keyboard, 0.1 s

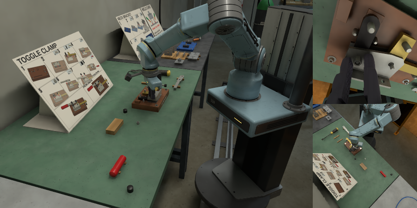R -20 461 912, 2 100 1, -35 0 94, 18. Base. Camera 1363, 0 49 87, 100 -1 0

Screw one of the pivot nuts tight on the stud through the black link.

> a2 s1 q12
